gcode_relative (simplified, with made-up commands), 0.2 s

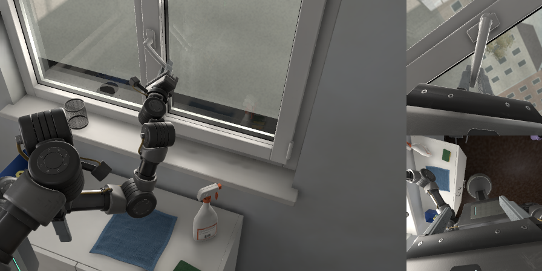R 311 44 1554, 0 0 -100, 0 -100 0, 110. L 504 703 1450, 23 96 17, 66 -28 70, 17. Camera 518 -479 2242, 7 73 -68, 100 -7 3

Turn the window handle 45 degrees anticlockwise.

T2 G91 G1 X-1.1 Y0.4 Z-1.4 A0.0 B0.0 C0.0 S39.7
